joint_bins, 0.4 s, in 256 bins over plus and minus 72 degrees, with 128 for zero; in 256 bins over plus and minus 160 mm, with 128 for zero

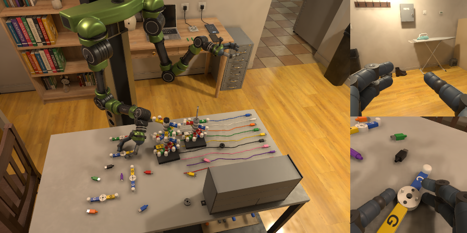R joints -3 -14 123 -48 -74 156, 395 -403 779, -17 -85 -50, -98 7 21, 37, tips 0 -28 146, 12 27 147, -12 26 147. L joints 28 9 141 34 -71 68, 570 437 1100, 81 58 -2, 58 -81 -14, 43, tips 0 31 145, 12 -30 146, -12 -30 146. Torso joints 461. Base. Camera 1065 -825 1837, -42 56 -72, 78 62 2

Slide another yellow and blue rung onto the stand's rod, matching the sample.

128 128 128 128 128 128 16 128 141 124 128 117 124 128 117 125 128 128 128 128 128 128 88 128 128 128 128 128 128 128 128 128 128 128 128 128
